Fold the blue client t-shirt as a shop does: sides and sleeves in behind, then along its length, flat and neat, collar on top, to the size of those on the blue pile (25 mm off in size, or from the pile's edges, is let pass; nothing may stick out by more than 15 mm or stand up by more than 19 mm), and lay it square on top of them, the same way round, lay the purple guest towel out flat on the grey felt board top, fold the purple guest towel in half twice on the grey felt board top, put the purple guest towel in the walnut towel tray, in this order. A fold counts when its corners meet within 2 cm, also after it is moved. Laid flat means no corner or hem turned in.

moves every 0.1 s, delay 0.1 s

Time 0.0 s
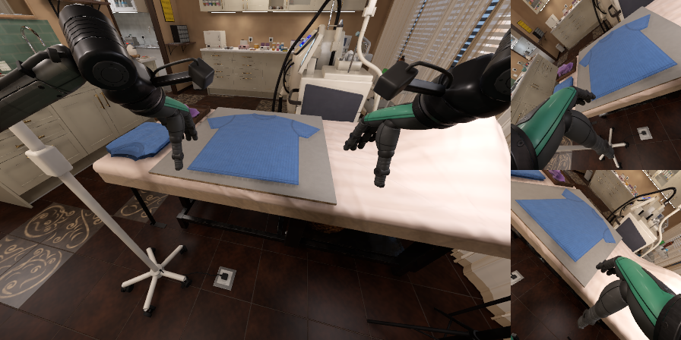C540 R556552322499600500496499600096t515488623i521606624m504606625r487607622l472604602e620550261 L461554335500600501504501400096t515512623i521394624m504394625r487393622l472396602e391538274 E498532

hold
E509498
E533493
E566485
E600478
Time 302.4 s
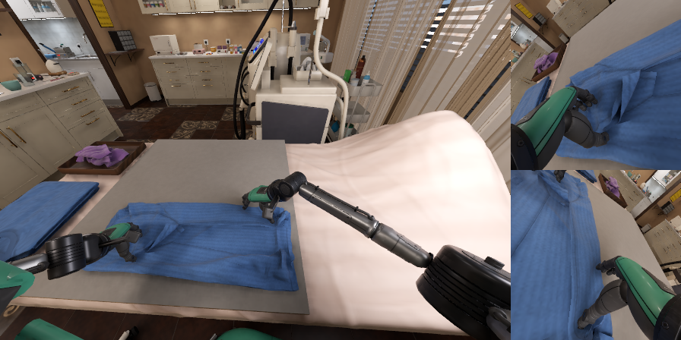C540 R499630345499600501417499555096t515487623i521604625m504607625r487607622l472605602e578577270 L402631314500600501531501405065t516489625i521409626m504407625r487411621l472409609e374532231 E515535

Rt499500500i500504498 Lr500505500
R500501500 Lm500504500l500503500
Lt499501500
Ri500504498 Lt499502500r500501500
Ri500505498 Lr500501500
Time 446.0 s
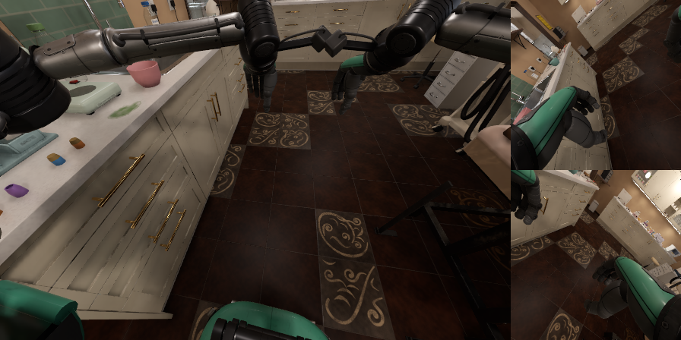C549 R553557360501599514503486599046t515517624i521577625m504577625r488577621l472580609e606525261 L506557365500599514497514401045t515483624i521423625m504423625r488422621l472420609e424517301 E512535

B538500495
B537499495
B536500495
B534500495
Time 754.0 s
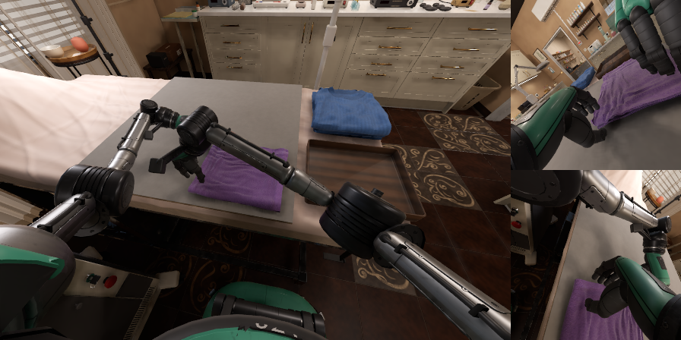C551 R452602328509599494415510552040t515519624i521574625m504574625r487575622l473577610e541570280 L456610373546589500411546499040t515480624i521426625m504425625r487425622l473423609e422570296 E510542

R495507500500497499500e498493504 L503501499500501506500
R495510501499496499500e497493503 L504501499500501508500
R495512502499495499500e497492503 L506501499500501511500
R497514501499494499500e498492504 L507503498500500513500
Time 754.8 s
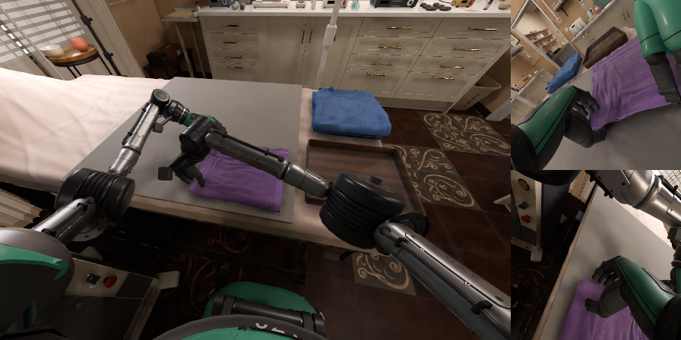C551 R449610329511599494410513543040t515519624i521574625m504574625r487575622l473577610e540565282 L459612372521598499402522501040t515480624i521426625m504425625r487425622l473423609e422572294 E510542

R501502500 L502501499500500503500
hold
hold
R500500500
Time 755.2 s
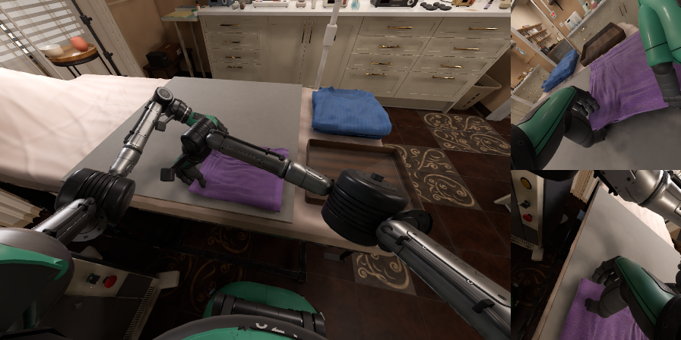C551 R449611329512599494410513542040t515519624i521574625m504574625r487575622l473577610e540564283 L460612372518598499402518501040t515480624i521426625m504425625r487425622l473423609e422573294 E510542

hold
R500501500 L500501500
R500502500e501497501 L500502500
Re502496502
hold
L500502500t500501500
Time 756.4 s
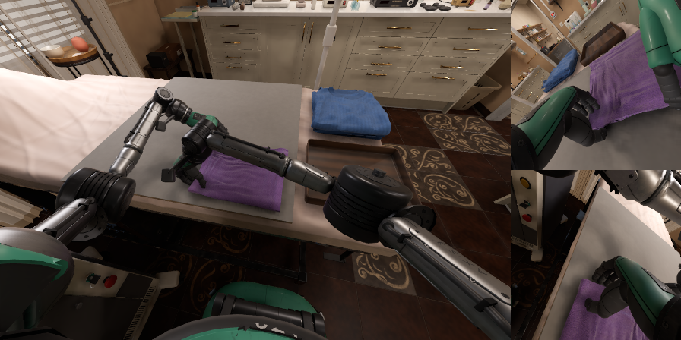C551 R449612329511599495410512542040t515519624i521574625m504574625r487575622l473577610e541563284 L460612372517598500402517501039t515480625i521426625m504425625r487425622l473423609e422573295 E510542

R501504500i500501501
hold
Rt501502500i501499500r500498500 Lt500500501i500502500m500502500r500502500l500501500
R502504500i501500500m500499500l500499500 L500505500500500499500t500496500m500501500r500506500l500505500
Rt500503499i500498500m500498500r500497500e501495502 L501504500500500498500t501490499i500505500m500502500
R503503499499500498500t500505499i500497500m500499500r500494500l500494500 L502505500500500497500t501485497i500507499m500503500r500504500l500505500
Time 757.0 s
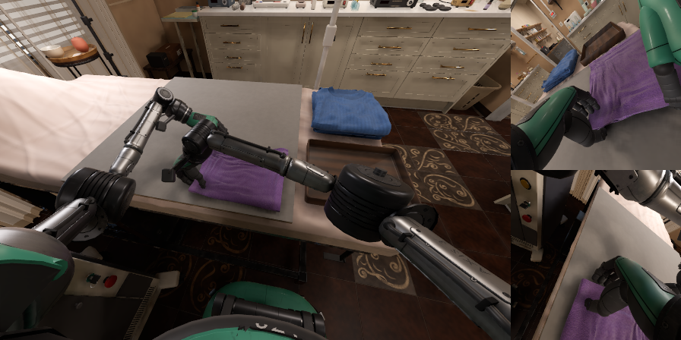C551 R449612329511599495410512542039t515519625i521573626m504574625r487574622l473577610e541562284 L460612372517598500402517501038t515480624i521427625m504426625r487427622l473425609e422573294 E510542

Rt501510498i500494499m500499500l500494500e501492503 L503504500t501486497i500507498m500504499r500503500l500503500
R503504499499500498500t501515497i500491498m500497499 L502503499500500498500t500491498i500507499m500505500r500504500l500504500
R503503500499500498500r500498500l500497499e500493503 L501501500500500498500t500495499m500504500
R502502499499500498500t501509498i500495499m500497500r500498500l500497500e500492504 L501501500500500497500i500505500m500503500r500503500l500503500
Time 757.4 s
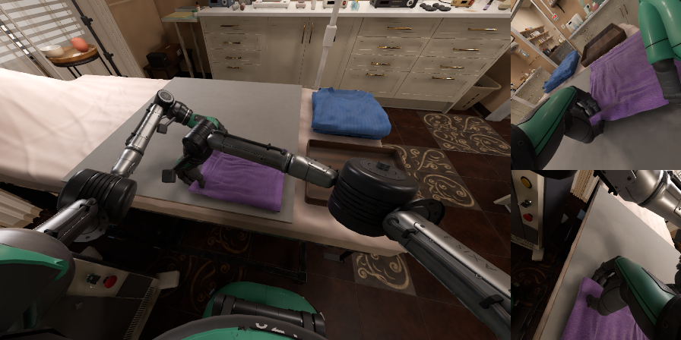C551 R450612329512599494410513542026t516528623i521568625m504572625r487568622l473571610e542560285 L461613372520598500402520501018t516465622i521433624m504430624r487433622l472431609e422573294 E510542

R502502499499500498500t501506499i500496500m500497500r500497500e500492503 L501501500t500496499i500505499m500504499r500503500l500503500
R502502499499500498500t500506499r500497500l500498500 L501501500499500498500t500498500m500503500r500503500l500504500
R502501499499500498500i500497500m500498500r500497500l500497500 L501501500499500498500t500497500m500503500r500503500
R501501499499500498500t500506499i500496499m500497500r500497500l500497500 L501501500500500497500t500497500i499504500m500503500
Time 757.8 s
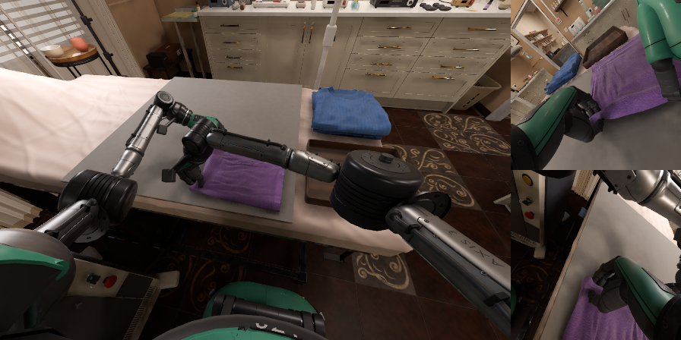C551 R451612328514599493410516542015t516535622i521563624m504568624r487566622l473568610e542557286 L462613372523597500403523501012t517463621i521437624m504434624r487437622l472435609e423573294 E510542

R501502500r500497500l500497500 L501501500500500497500r500502500l500502500
R501502500500500499500t501505499i500496499m500498500r500497500 Lt499500500i500502500r500502500
Rt501503500i500497500l500498500 Lt499501501r500502500l500502500
Rt501500500i500498500r500498500 Lt499503501i500501500r500502500l500502500
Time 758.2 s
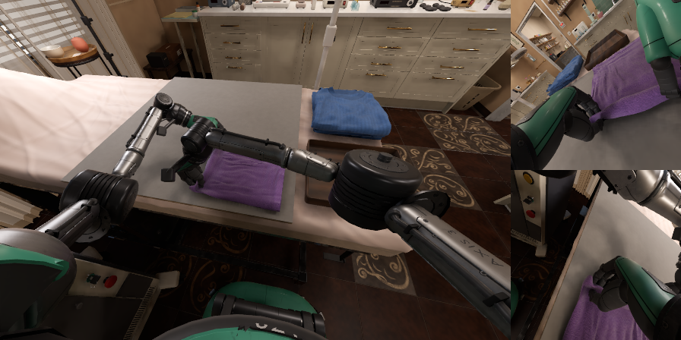C551 R451612328516598492411518541011t515538622i521561624m504565624r487563622l473564609e541556287 L462613372527596499404527501011t516462622i521438625m504435625r487439622l472437609e423573294 E510542

Rt500498501i500499501m500500501r500498500l500498500 Lt499503501m500501500
Rt500497501 Lt499503501
Rt500498501r500498499 Lt499502501
R501502500t501505499i500497499m500497500r500498499l500499500 Lt500497499i500503499m500502500
Rt501510497i500494498m500496499r500498500l500498500 Lt500493498i500505499m500504500r500501500
Rt501511497i500493498m500496499r501498500 Lt501489496i500507498m500505499l500501500
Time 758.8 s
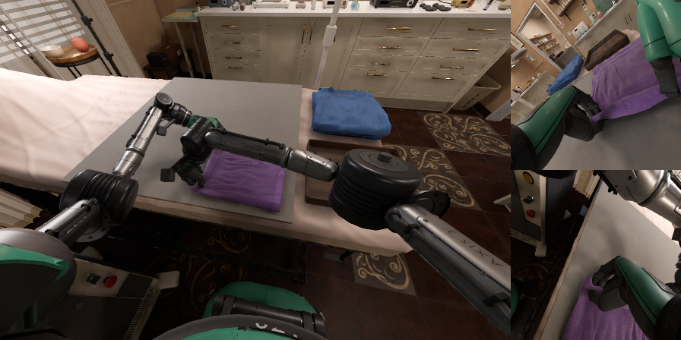C551 R451612328516598493411518541011t515537623i521560625m504564625r487560622l473561609e541556287 L462613372527596499404527501011t516464623i521438625m504436625r487441622l472439609e423573294 E510542

Rt501511496m500497499 Lt501489497i500508498
Ri499493498m500497499r500498500l500499500 Lt501490497r500502499l500501500
Rt501510496r500498500 Lt500490497m500504499l500501500
Rl500499500 Lt500490496i499509497m500505498l500501500
Ll500501500
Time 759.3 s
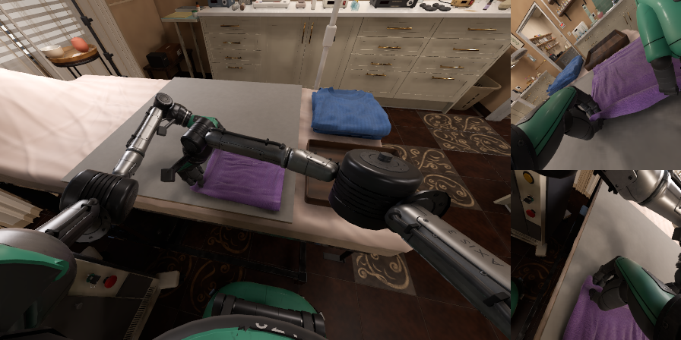C551 R451612328516598493411518541006t515539622i520558625m504561624r487558622l472559609e541556287 L462613372527596499404527501006t516460622i521439625m504438625r487443621l472441609e423573294 E510542

Rm500497499 Lr500501500
Rr500498499 Lm501504499
Rt502511497
hold
Ri500493498
Rm501497499r500498500l500499500 Lr500501500
Rt502511496m501496499 L500501500
R500500500i500492497 L500500500
R501498500l500499500 L500498500
R502496500t501512496 L501495500500500501500
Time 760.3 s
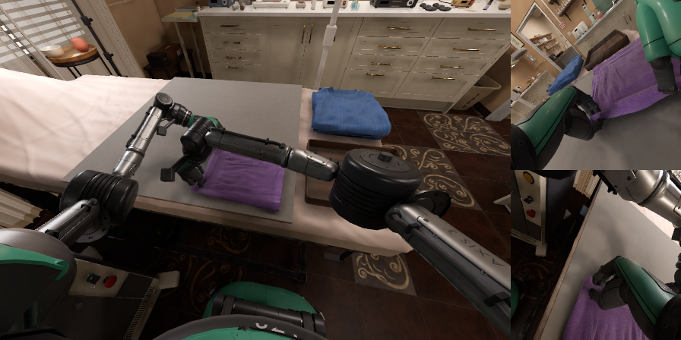C551 R452612328517598493411518541005t515539623i521558625m504561625r487557622l472558609e541556286 L462613372527596499404527501006t516461622i521439625m504440625r487444622l472442609e423574294 E510542

R502493499500500501500 L502492500l500501500
R503489499 L503489499
R503487499501500502500r500498500e509491505 L504487499500500501500
R503487499e509488505 L503487499
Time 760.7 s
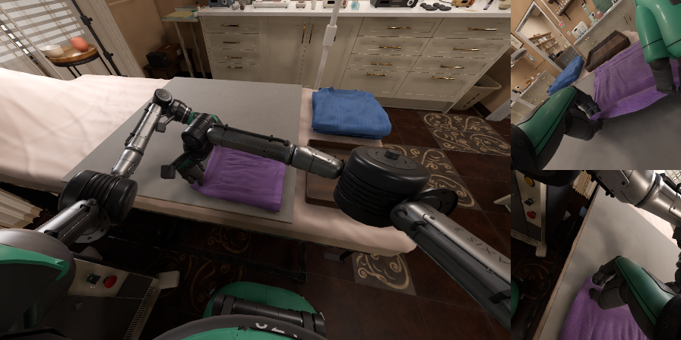C551 R453609328516599493411517541004t515540623i521558625m504561625r487557622l472557609e543555287 L463609371526597499403526501005t516461622i521440625m504440625r487444622l472442609e423573294 E510542

R504488499e508489504 L503488500500500501500
R503489499500500501500e507492503 L502488500
R503491499 L502490499500500501500
R502493500500500501500 L502492499
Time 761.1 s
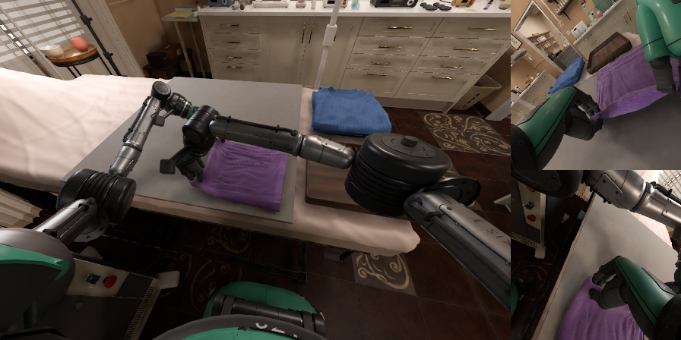C551 R454604328514599494410515541004t515540623i521558625m504561625r487556622l472557609e547551289 L464604371525597499403525501006t516461622i521440625m504440625r487444622l472443609e422573294 E510542

R501495500 L502495500
R501497499
L500499500
hold
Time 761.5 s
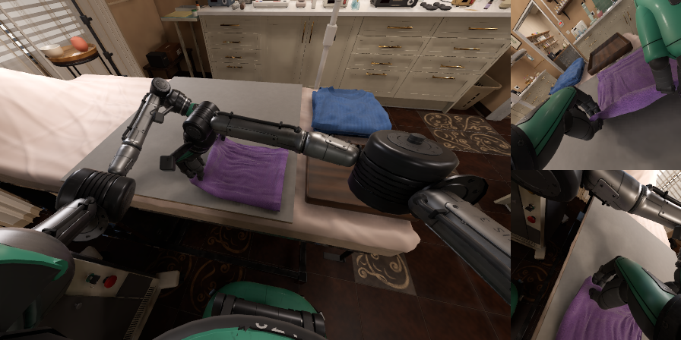C551 R454602328513599494410515541004t515540623i521559625m504561625r487556622l472557609e548550289 L465603371524597499403524501006t516461622i521440625m504440625r487444622l472443609e422573294 E510542

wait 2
R502498499 L502498500500500501500
R504495498501500501500 L505495499500500502500
R508491498 L508490499501500504500
R511488497 L511488498501500505500
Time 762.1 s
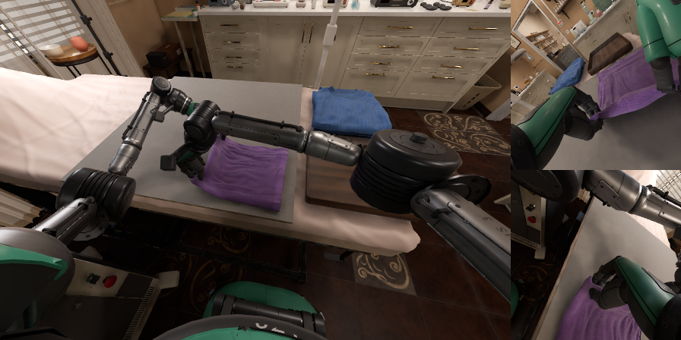C551 R455601327513599494410514541004t515540623i521559625m504561625r487556622l472557609e550550289 L465602371523597499403523501006t516461622i521440625m504440625r487444622l472443609e422572294 E510542

R515486496500500501500e519490502 L514486498500500505500
R517486495500500502500e523489502 L517486497500500506500t501489496
R519487495500500502500 L519486497500500506500
R520489494501500502500 L520488496500500506500m500503499
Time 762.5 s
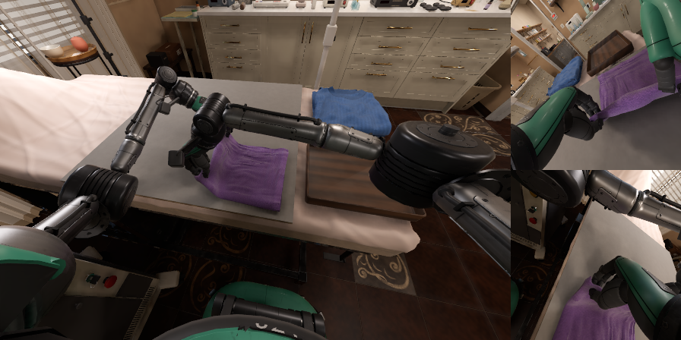C551 R461596326511599495410512542004t515540623i521559625m504561625r487556622l472557609e557547290 L470597370515599500401515501006t516461622i521440625m504440625r487444622l472443609e424571295 E510542

R521490494501500503500 L521489496500500506500
R522491494502500504500 L522490496500500506500
R522492494502500505500 L522492496500500506500
R522493494502500505500 L523493496500500506500
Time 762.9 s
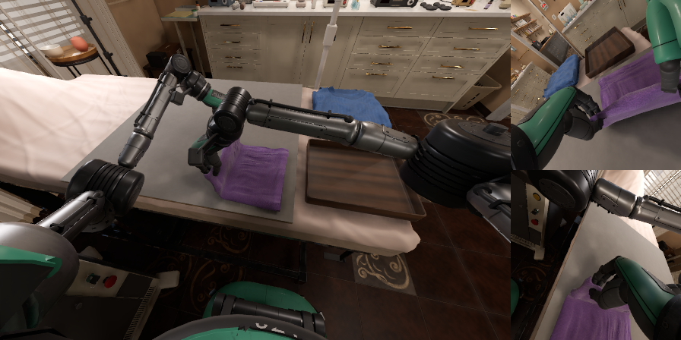C551 R469591324507600497409507542004t515541623i521559625m504561625r487556623l472557609e569546289 L479592369507600500400507501005t516461623i521440625m504441624r487444622l472443609e427570297 E510542

R522494495502500505500i499491497 L523494496500500506500
R522495495502500505500m500495498 L524495496500500505500
R523498494502500505500 L524497496501500505500i500508498
R523501494501500505500 L524500495501500506500
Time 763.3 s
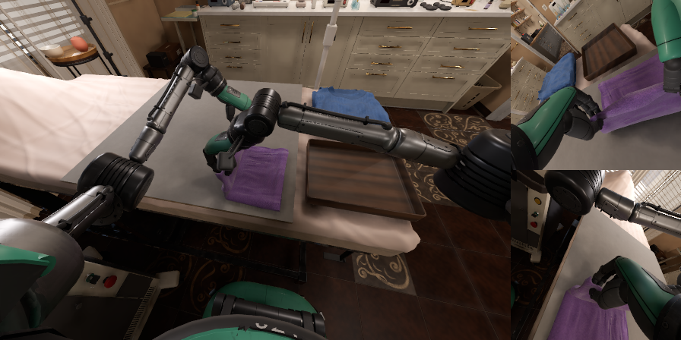C551 R478589322499600501409499542004t515541622i520559625m504561625r487556623l472557609e581548285 L488590367498600499400498501005t516461623i521441625m504441624r487444622l472443609e432568300 E510542

R523503494502500505500l500499500 L523503495500500506500r500501500
R523505494502500505500e527504482 L523504495500500506500t500487496m500503499
R523506494502500505500e527504481 L522506496500500506500l500501500
R522507494502500506500e525506480 L522507496500500505500i499508497r500501500
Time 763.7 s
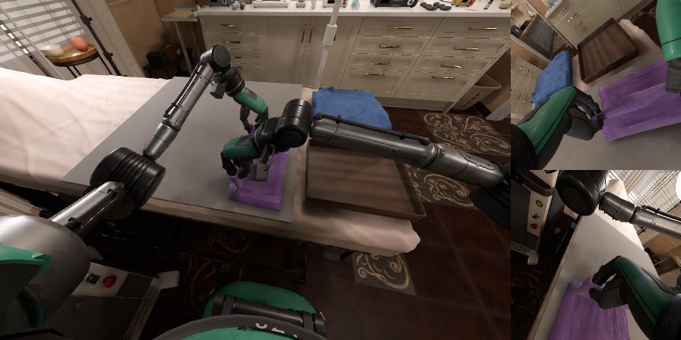C551 R488590320492600504410491542004t515541622i520559625m504561625r487556623l472556609e593551278 L497591365490599500401490501005t517462623i521441625m504441624r487445622l472443609e438567301 E510542

R521510494502500505500 L522510496500500505500i499509497m500503499
R520510495502500505500 L521510497501500506500t500486495r500501500
R519512495502500505500 L520512496501500505500e511494503
R518514495502500505500 L518513496500500505500m500503499l500501500e507493503
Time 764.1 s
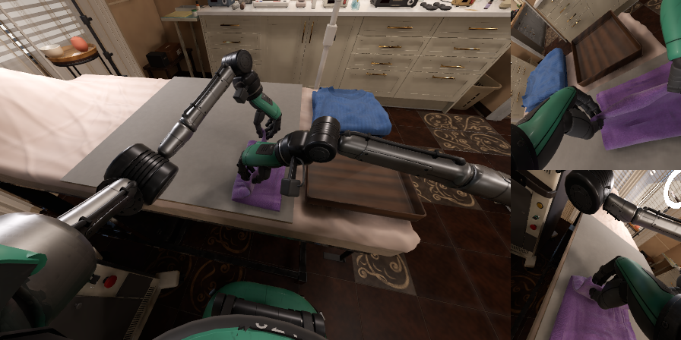C551 R497594318484598508411482541004t515541622i520559625m504561625r487557623l472556609e602553269 L506595363481598500402481501005t516462623i521441625m504442624r487445622l472443609e445566302 E510542

R515514495501500504500 L514513497500500504500e508495502
R512514496501500503500 L512514498500500503500m500504499r500501500e509499500
R508511498501500502500 L509510499501500502500
R505508498 L505508499500500502500
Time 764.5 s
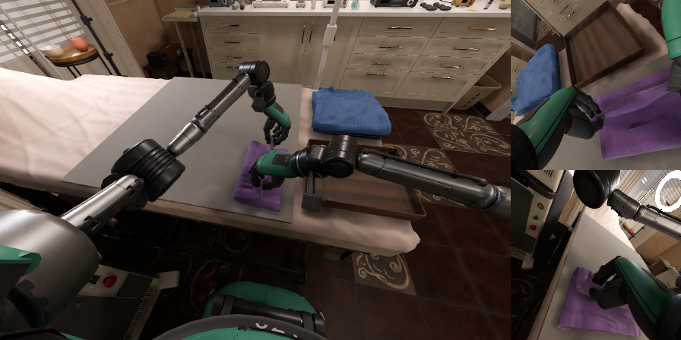C551 R503599317478597510412476541004t515541622i520559625m504561625r487557623l472556609e608556262 L512600362476597500403476502005t516462624i521441625m504442625r487446622l472444609e449564303 E510542

R502504498500500501500
L500501501
hold
Li500509497
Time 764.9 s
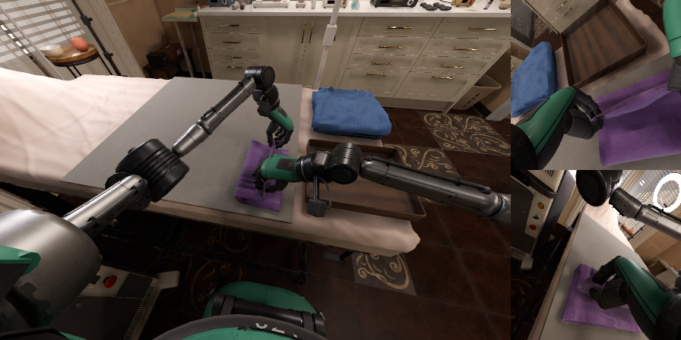C551 R504602317477597511412474541004t515541622i520559625m504561625r487557623l472556609e610557260 L514603361474596500404474502005t516462624i521441625m504442625r487446622l472444609e450564303 E510542

L500499500
R501501499 L501500500
R502503499 L502502500
R503505498500500501500 L503504500500500501500
R504506497501500502500 L504506499501500502500
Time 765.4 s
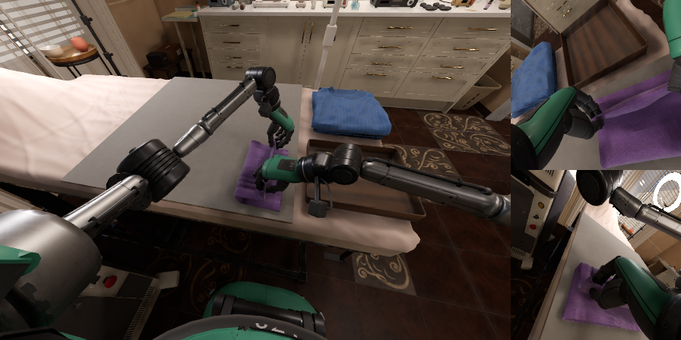C551 R505602317477597511412474541004t515541622i520559625m504561625r487557623l472556609e610557259 L515603361474596500404474502005t517462624i521442625m504442625r487446622l472444609e451565303 E510542

R505507496501500502500 L505507499501500502500
R505509496501500502500 L506508499500500502500
R505509497 L505507499500500502500
R504508497500500501500 L505506500500500502500
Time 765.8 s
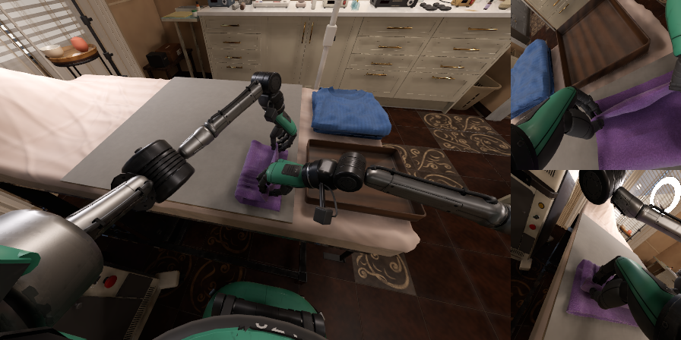C551 R507605316474596513413471540004t515541622i520559625m504561625r487557623l472556609e612558256 L517606361470596500404470502005t517462624i521442625m504442625r487446622l472444609e453565303 E510542

R504506497500500501500 L504505500
R503504498500500501500 L502503500
L501502501
L500501501
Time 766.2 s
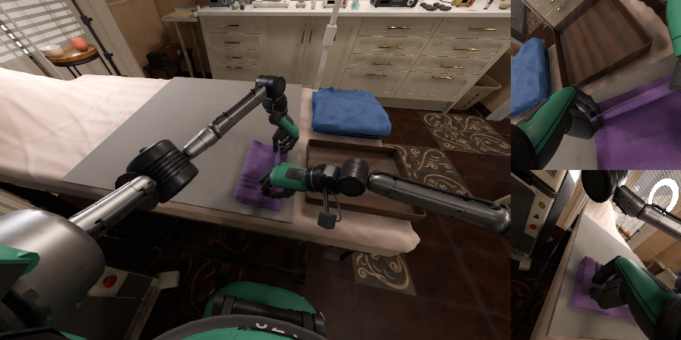C551 R509607315472595513414469540004t515541622i520559625m504561625r487557623l472556609e613558254 L518608360469595500405469502005t517462624i521441625m504443625r487446622l472444609e455564303 E510542

hold
hold
R500500499499500498500 L500499501500500498500t500486495
R500500499498500496500m500495498 L501499501500500496500t500487495i499509498
R500499499498500496500t501506498i500493498m500496498r501498499l500502500 L501499501500500495500t499491496i499507498m500502499r500499500l500499500
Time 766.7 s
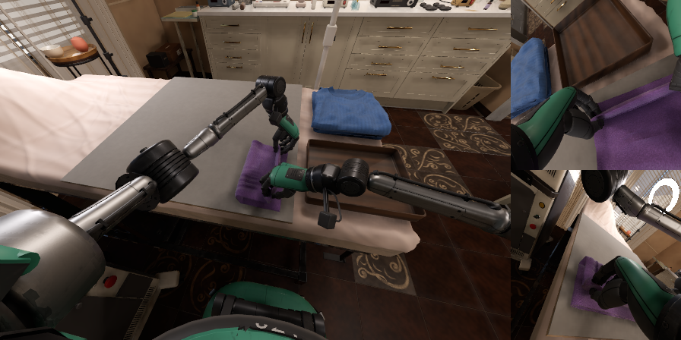C551 R509607315473595513413470540004t515541622i520559625m504561626r487558623l472556609e613558254 L519608360470595500405470502005t517462624i521441625m504443625r487446622l472444609e455565302 E510542

R501499499498500496500t501497500i501499499m500499499r501502499l500506500 L501500500500500495500t498499499i500501499m500498500r500495500l500495500
R501499499497500495500t500492502i501502500m500501500r501504499l500507500 L502500500500499495500t498505501i500497500m500496501r500492500l500493500
R501500499497500495500t500491502i500503500r500504499l500506500 L502500500500499495500t498505501l500493500
R501499500498500495500t501490502i500506501m500503500r500506499l500506500 L501499500500500495500t498508500i500495500m500494500r500493500l500493500
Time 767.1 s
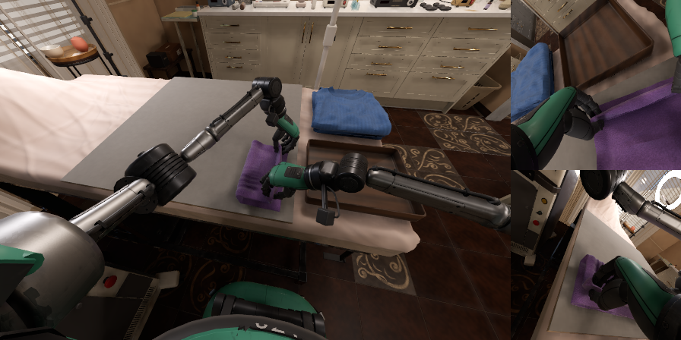C551 R510607315479597510412477541009t515537623i521560625m504562625r487560622l472561609e612557256 L520608360476597500403476501009t517464624i521440625m504440625r487442622l472440609e453567302 E510542

R501499500498500495500t501495501i500503501m500502500r500503499l500503500 L501500499500500495500t499505500i500498500m500498500r500497500l500497500
R501499500498500496500t500496500i500504500m500504500r500504500l500505500 L502499499500500495500t500506500i500495500m500495500r500495500l500495500
R502499500498500496500t500500499i500501500m500501500r500501500l500501500 L502500499500500495500t500502500i500498500m500498500r500497500l500497500
R502499501498500496500t500496500i500505500m500505500r500505500l500505500 L502499499500500495500t500504500i500495500m500495500r500495500l500495500
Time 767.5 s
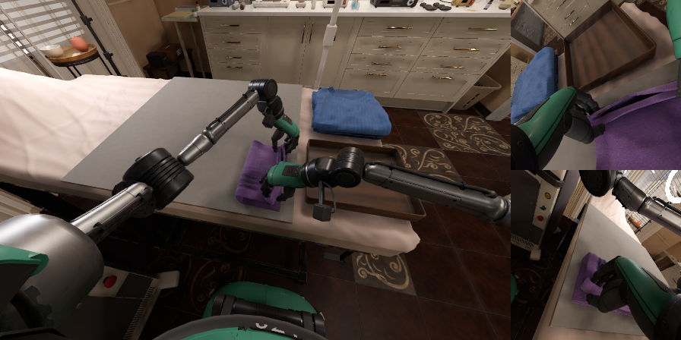C551 R511607315485599507410484542022t515528625i521565626m504565625r487565621l472567609e611556258 L521608360483599500401483501021t515472624i521436625m504436625r487435622l472434609e452568301 E510542

R502499500498500495500t500499500i500501500m500501500r500501500l500501500 L502500499500500495500t500501500i500498500m500498500r500498500l500498500
R501499500498500495500t500494500i500505500m500505500r500505500l500506500 L502500500500500495500t500505500i500495500m500495500r500495500l500495500
R501499500498500495500t500499500i500501500m500501500r500501500l500501500 L502500500499500495500t500502500i500498500m500498500r500498500l500498500
R501499500498500496500t500494500i500506500m500506500r500506500l500506500 L502499499499500495500t500506500i500495500m500494500r500494500l500494500
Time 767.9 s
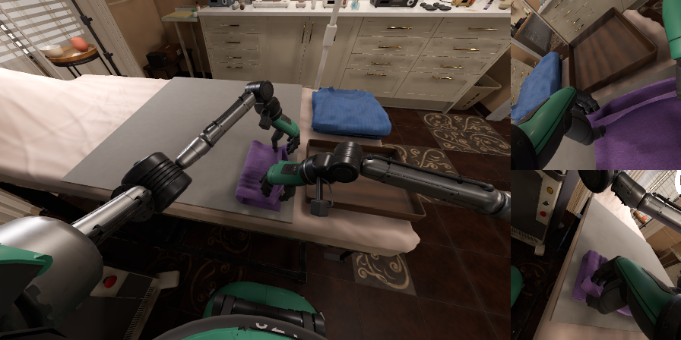C551 R512607314492600504410491542028t515525625i521568626m504568625r487569621l472571610e610555260 L522608360490600500400490501029t515475624i521431625m504431625r487431622l472429609e450570300 E510542

R502499500498500496500 L502500499500500496500i500496500m500496500
hold
L500499500500500499500
L500499500
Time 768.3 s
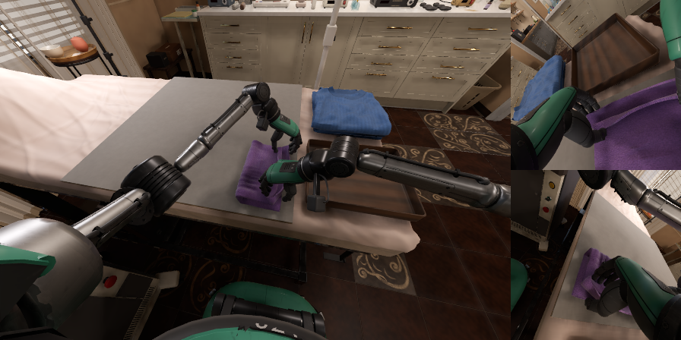C551 R512607314497600501409497542039t515520625i521574626m504574626r487574621l472577610e609554262 L523608360496600500400496501039t515480624i521426625m504426625r487425622l472423609e450572299 E510542

hold
hold
hold
R498499500t500498500i500502500m500502500r500502500l500502500 L498499499t500501500i500499500m500498500r500499500l501499500
R496499500i500501500m500501500r500501500l500501500 L495498499t500502500i500498500r500498500l501498500
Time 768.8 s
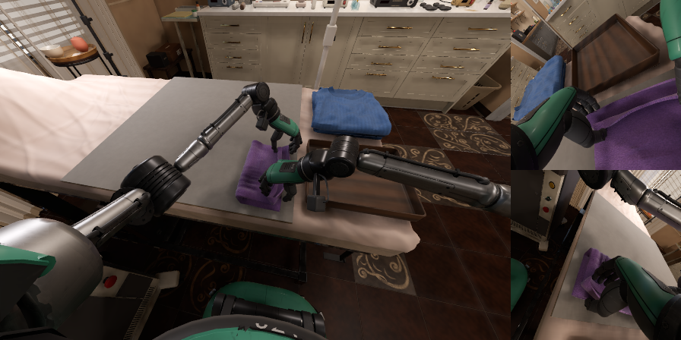C551 R512607315497600501409497542040t515520625i521574626m504574626r487575621l472577610e609554262 L523608360496600500400496501040t515481624i521426625m504426625r487425622l472423609e450572299 E510542

R496499501t500497500i500503500m500503500r500503500l500503500 L493498500t500503500i500497500m500497500r500498500l500497500
R496499501r500502500 L494498500i500498500l500498500
L496499500m500499500
hold
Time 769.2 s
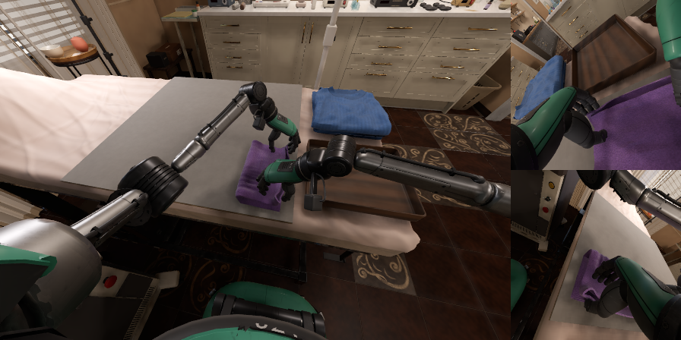C551 R511606315497600501409497542045t515517625i521577626m504577626r487577621l472580610e608555263 L521608360496600500400496501045t514483624i521423625m504423625r487423622l473420609e448572299 E510542

hold
hold
R503499498 L504500499
R507499497 L508500498
R509499497 L509499498
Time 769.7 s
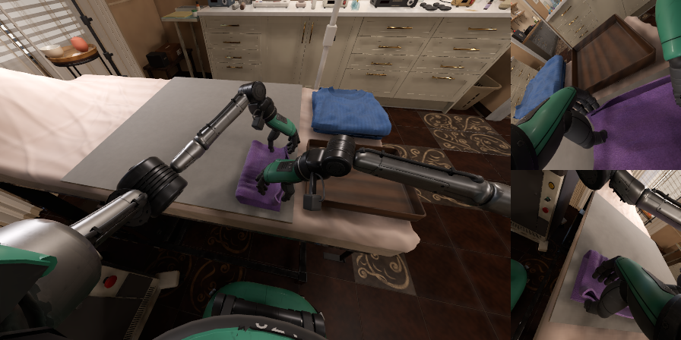C551 R511606315497600501409497542046t515516625i521577626m504578626r487578621l472580610e608555263 L521608359496600500400496501046t514484624i521423625m504423625r487423622l473420609e448572299 E510542

R509500497 L509499498
R509500497 L509500498
R508500497 L509500498
R505499498
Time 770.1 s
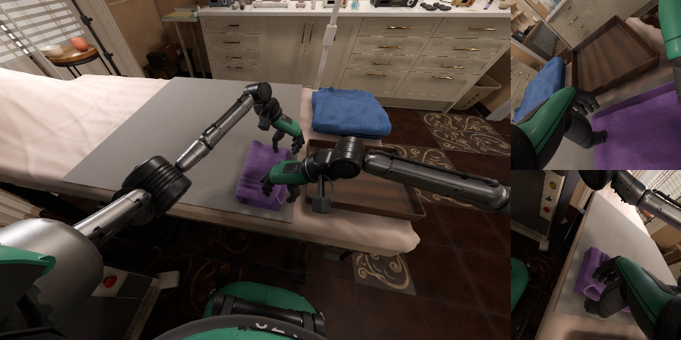C551 R515606313497600501409497542046t515516625i521577626m504578626r487578621l472580610e611554260 L525608359496600499400496501046t514484624i521423625m504423625r487423622l473420609e450572299 E510542

hold
hold
hold
R502500498500500499500t500501500i500499500m500499500r500499500l500499500 L502500500500500499500t501499500i500501500m500501500l500501500
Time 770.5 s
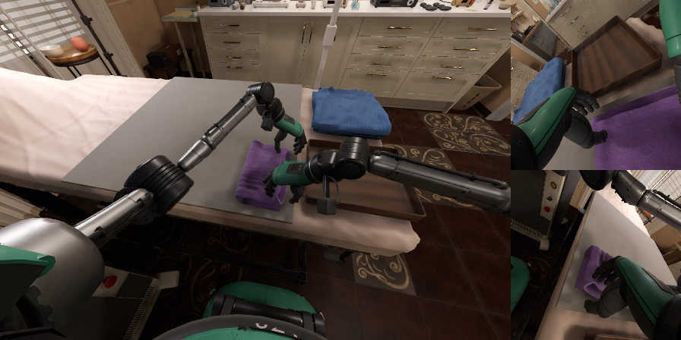C551 R516606313497600501409497542046t515516625i521577626m504578626r487578621l472580610e611554259 L526608358496600500400496501046t514484624i521423625m504423625r487423622l473420609e451572299 E510542

R504500496t500502500i500497500m500497500r500498500 L504500501500500498500r500501500l500502500
R506500496499500499500t500506499i500497499m500498499l500497500 L505500501500500498500t501495500i500503500m500501500
R506501496499500498500t500503500i500497500m500498500r500498500l501499500e503495499 L505500502500500498500t500498500m500502500r500502500l500502500
R505501496499500498500t500503500i500498500m500499500r500493500l501494500 L505500502500500497500t500497500
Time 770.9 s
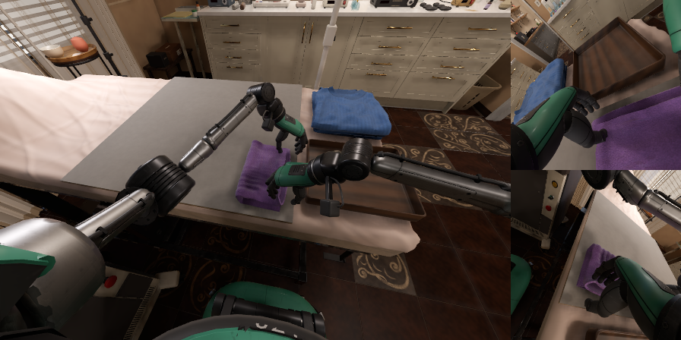C551 R518606312498600501409498542040t515520624i521574625m504575625r487576621l472578610e612553258 L528608359498600499400498501042t515481624i521425625m504424625r487424622l473422609e452572299 E510542

R504501496499500498500t501508499i500495500m500497500l500493500 L503501502500500497500t500492499i500505499m500503499r500507500l500506500
R504502497498500497500t500499500i500499500m500499500r501500500l500499500 L502502501500500497500t499500500i500500499m500501500r500501500l500501500
R503504498499500496500i500501500r500503500 L502504501t500502500i500499500l500499500
L501503500500500499500
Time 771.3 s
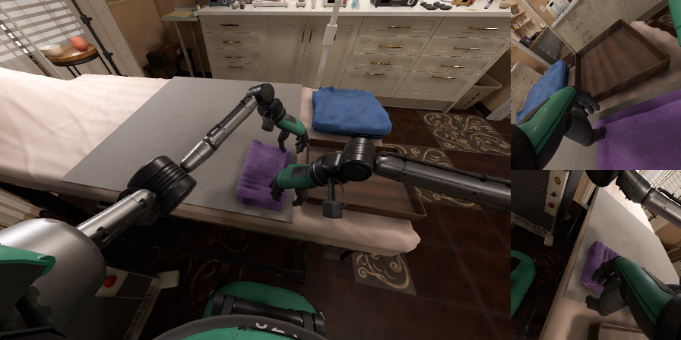C551 R520607310502600499409502542034t515523624i521572625m504573625r488572622l473574610e613552258 L529608360502600499400502501036t515478624i521427625m504426625r487427622l473425609e453572299 E510542

hold
Lt500502500
hold
Lt500502501
R500501499 L500501501
R500502499499500500500 L501502501t500502501
R500503499 L501503500t499502500
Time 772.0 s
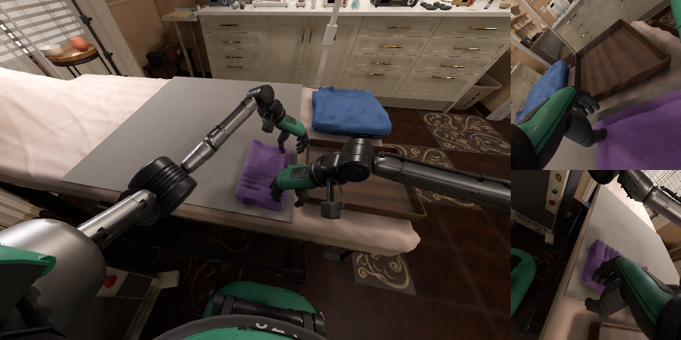C551 R520608310504600499409504542038t515520624i521573625m504574625r487574622l473576610e613552258 L529609360503600499400503501039t515480625i521426625m504426625r487425622l473423609e453572299 E510542

L501503500
R500502499m500499500 L501504500
R501503499 L501503500
L501503500
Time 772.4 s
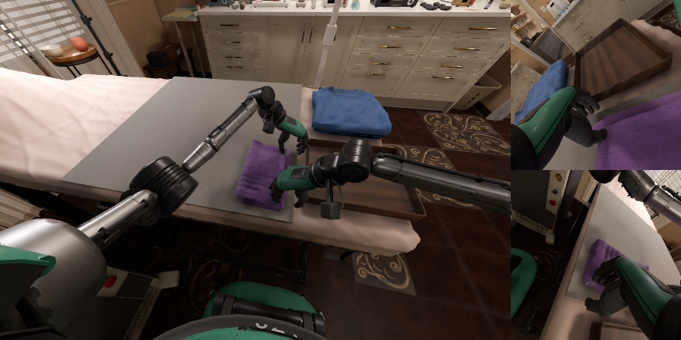C551 R520608310503600498409504542039t515520624i521573625m504574625r487574621l473576610e613552258 L530610360503600499400503501041t516482625i521426625m504426625r487425622l473423609e454572299 E510542

hold
R500501499m501499500
Lt498499500
R500500499m501500500r500501500l500501500 Li500499500r500499500l500499500
R500497500 L500498500500500499500
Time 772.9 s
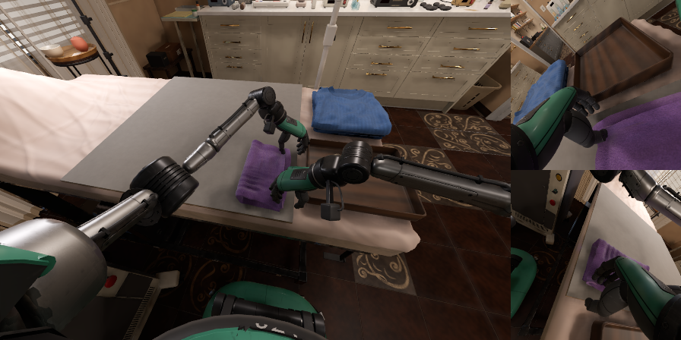C551 R520609310503600498409504542039t515520624i521574625m504573625r487574621l473576610e613552258 L530610360502600500400502501041t516482625i521426625m504426625r487425622l473423609e454572299 E510542

R500493500t500498500i500502500m500502500r500502500l500502500 L499494500t498500499i500498500m500498500r500498500l500498500
R499486501500500501500m500503500 L499488500i500499500l500499500
R498481502501500501500t500498500i500503499m499503500r500502500l500502500 L497483500500501498500i500499500l500499500
R493479504501499501500i500501500 L492479500500502497500
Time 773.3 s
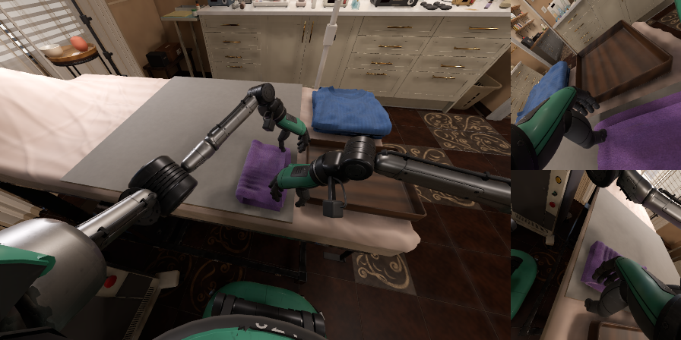C551 R520605310502600498409503542042t515518624i521575625m505575625r487576622l473578610e613551258 L530607360503600500400503501043t514482624i521424625m504424625r487424622l473422609e453572299 E510542

R487481504 L486480499500502496500t501501501
R481484506 L480483500500502496500
R476489507500500499500 L476488501499503496500
R474492507500499499500 L474490502499503497500
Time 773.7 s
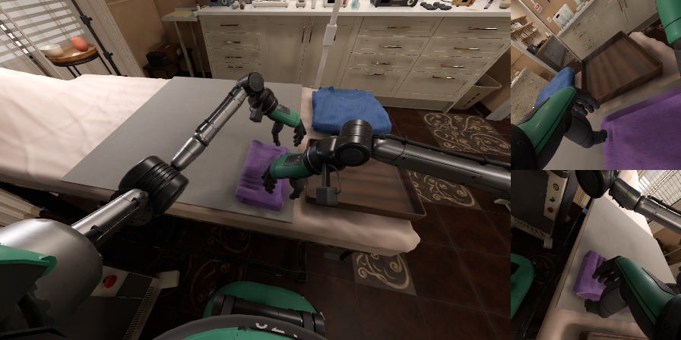C551 R514598312502600499409502541044t515518624i521576625m504577625r487577622l473578610e610550262 L524599360509600500400509504044t515483625i521424625m504424625r487423622l472421609e448572299 E510542

R474493506e480497521 L474492501500502498500
R477494506 L476493501500502498500
R480495505500500500500 L479494501499502498500
R484497503 L484496501
